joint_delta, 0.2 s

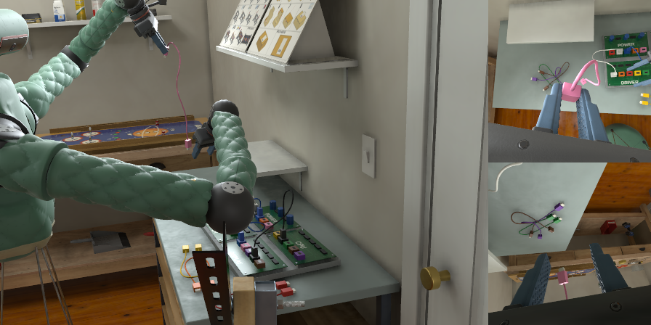R joints 73 26 -72 108 -80 65 149, 653 165 277, -21 67 -71, -95 -30 -1, 49. L joints 118 67 -75 127 -87 106 41, 588 347 608, 51 11 -85, -22 -94 -25, 19. Torso joints 776. Base. Camera 262 -1561 745, 28 92 -28, 95 -31 -5

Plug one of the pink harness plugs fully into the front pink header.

L500500500500500500500481 B500500500
